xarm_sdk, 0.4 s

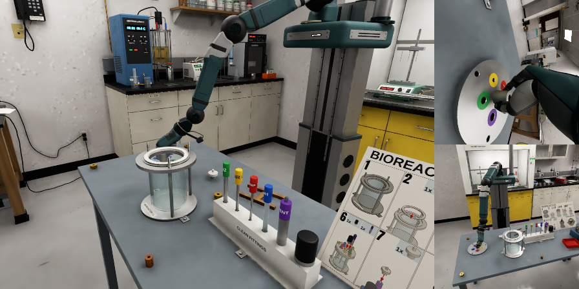R 634 -217 35, 13 -49 -86, 97 25 0, 14, tips 17 26 124, 17 65 125, 7 44 67. Base. Camera 866 817 478, -40 -85 -35, -90 43 1
arm.set_servo_cartesian([634.3, -217.1, 34.9, -179.9, 30.7, 104.7])
arm.set_gripper_position(120)
arm.move_thumb(17.4, 25.7, 124.4)
arm.move_index(16.7, 64.7, 125.5)
arm.move_middle(6.6, 43.9, 67.1)
base.move(0.0, 0.0, 0.0)

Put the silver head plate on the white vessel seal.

arm.set_servo_cartesian([635.3, -219.1, 40.2, -179.9, 21.1, 95.4])
arm.set_gripper_position(0)
arm.move_thumb(16.5, 47.7, 117.4)
arm.move_index(18.9, 43.6, 117.8)
arm.move_middle(6.6, 43.9, 62.9)
